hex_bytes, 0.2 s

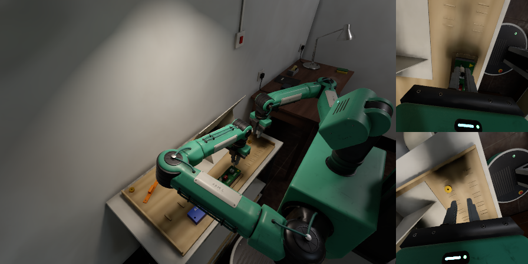R 320 756 859, -1 100 0, 55 0 -83, 24. L 177 774 676, -1 100 0, 75 1 -67, 12. Camera 882, -1 65 76, 100 1 0

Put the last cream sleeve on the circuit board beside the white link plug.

800800800800800800C8880A80288E800800800ED1
